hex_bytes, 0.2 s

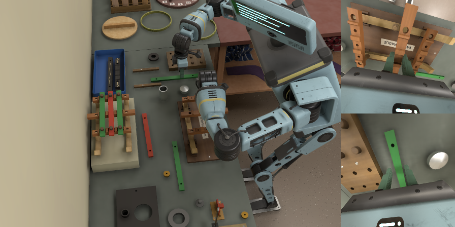R 33 1434 1450, 0 100 0, 12 0 -99, 33. L 131 1350 1119, 0 100 0, 11 0 -99, 21. Base. Camera 1459, -1 77 64, 100 2 0

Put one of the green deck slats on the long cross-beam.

7FD7FF8C9800800800B297EA74084A80A7E681EFFC800800800
